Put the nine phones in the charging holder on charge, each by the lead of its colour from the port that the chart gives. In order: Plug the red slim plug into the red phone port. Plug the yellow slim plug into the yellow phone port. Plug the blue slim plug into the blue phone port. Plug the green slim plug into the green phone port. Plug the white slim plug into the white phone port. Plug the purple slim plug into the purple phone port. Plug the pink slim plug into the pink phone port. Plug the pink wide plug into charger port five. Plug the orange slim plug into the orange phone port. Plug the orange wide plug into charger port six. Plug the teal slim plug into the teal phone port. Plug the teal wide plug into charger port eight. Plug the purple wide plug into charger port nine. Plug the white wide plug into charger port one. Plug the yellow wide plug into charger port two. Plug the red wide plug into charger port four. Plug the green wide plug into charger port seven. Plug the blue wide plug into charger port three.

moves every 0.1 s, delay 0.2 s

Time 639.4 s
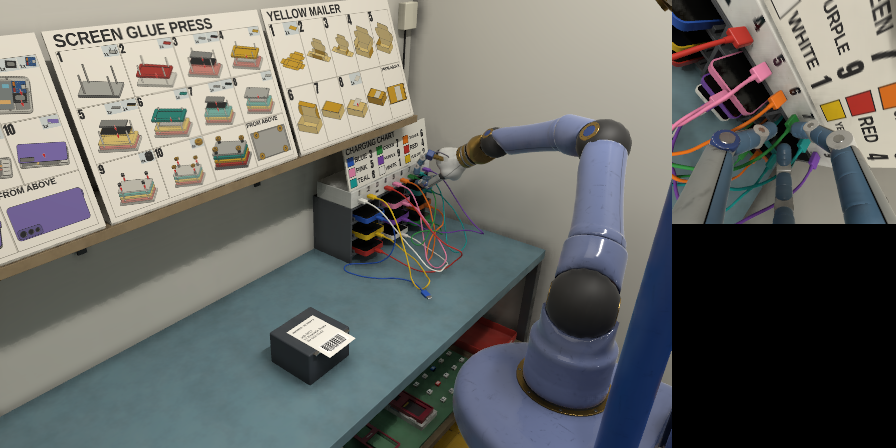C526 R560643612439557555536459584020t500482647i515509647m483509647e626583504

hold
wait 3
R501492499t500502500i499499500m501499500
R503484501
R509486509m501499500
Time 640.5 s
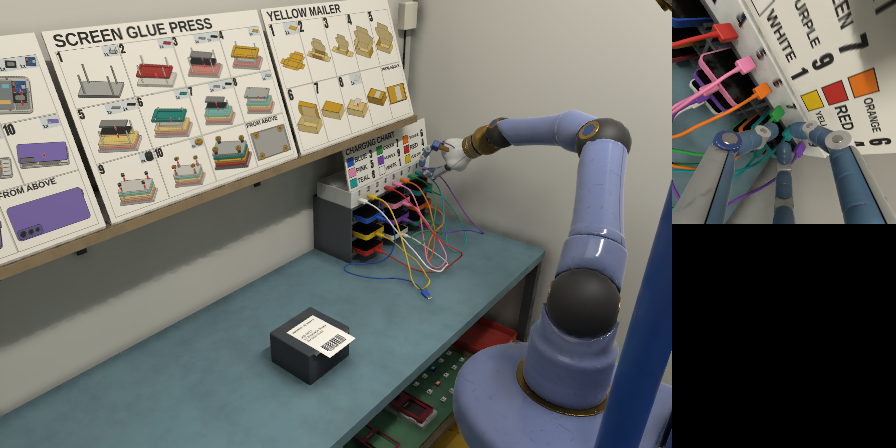C526 R564637617439557554536459584017t500484647i514508647m486508647e625586507

R511511519501500501500t500504500i497498500m503498500
R505513512t500503499i498498499m503498499
R500512505t500506497i493496496m507496496
R498507501t500501500i499499500m501499500
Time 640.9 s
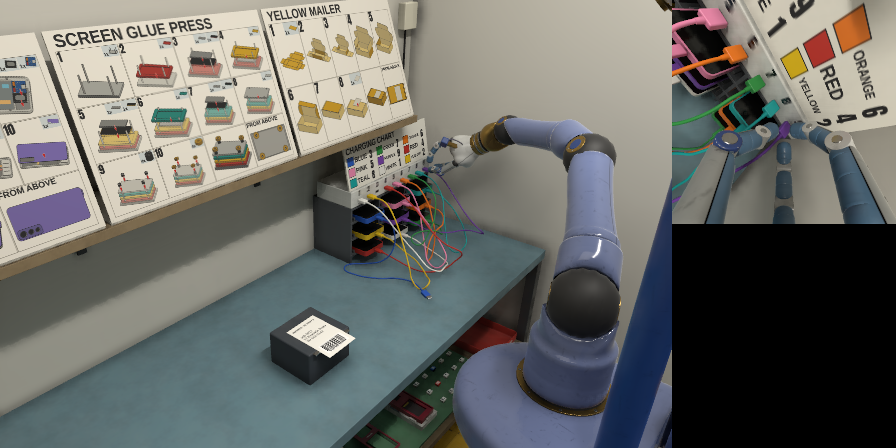C526 R571641627438556555536459584012t500487647i512507647m487507647e623595512

R498502501t500504499i496498498m504498498
R498500502t500506497i492496496m508496496
R498500502t500500501i500500501m500500501
R497500502t500500501i502501501m500500501
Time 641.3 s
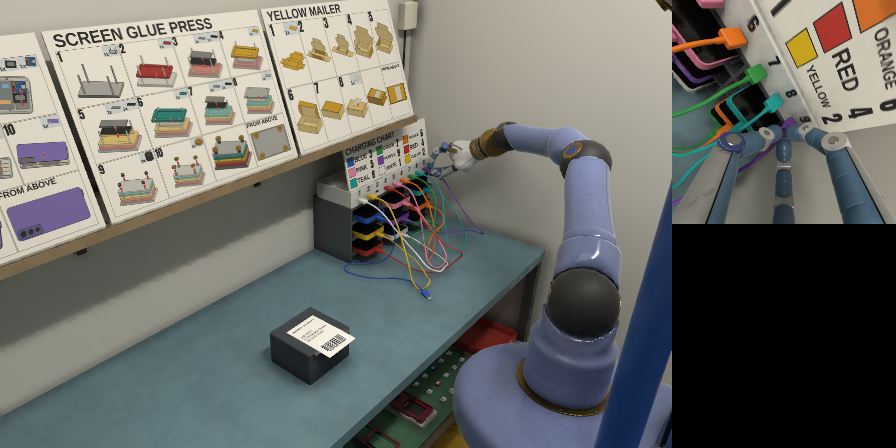C526 R570643627438556555536458583004t500490646i509505645m491505645e623596513

R496500502t500505498i497498498m505497497
R496501502t500510495i490494494m512493493
R496500502i492495496m511494494
R495500502
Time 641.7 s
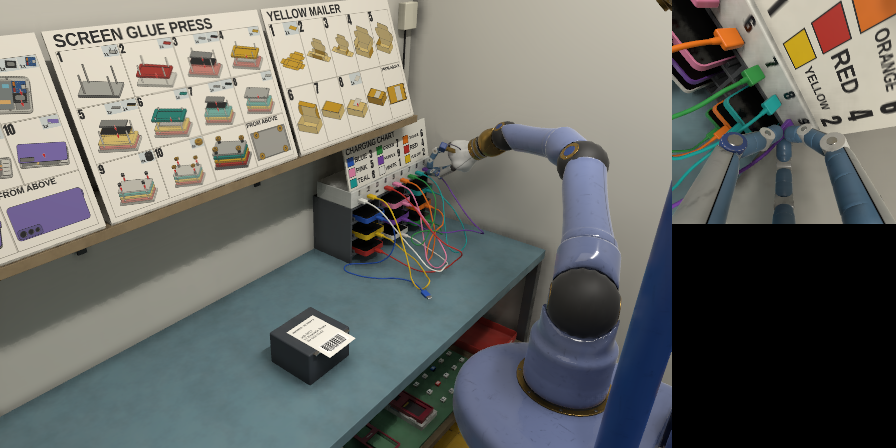C526 R569643628438556555536458583003t500490646i506504643m490506646e622597514

R494501503t500504498i499500500m506497497
hold
hold
Rt500505498
